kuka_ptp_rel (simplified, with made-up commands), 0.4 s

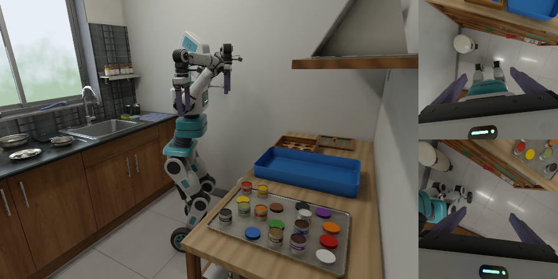R joints 136 -4 65 107 38 97 64, 138 -506 359, 0 0 -100, 0 -100 0, 128. L joints 147 5 -97 81 -33 98 -104, 302 -37 394, 0 0 -100, 0 -100 0, 128. Torso joints 332. Base. Camera 484 -1673 614, -18 93 -32, 98 18 -3

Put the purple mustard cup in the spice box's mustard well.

R: PTP_REL {A1 0.08, A2 0.13, A3 -0.03, A4 -0.04, A5 -0.03, A6 -0.06, A7 -0.09}
SET_base({forward 0.0, left 0.0, turn_left -4.51})
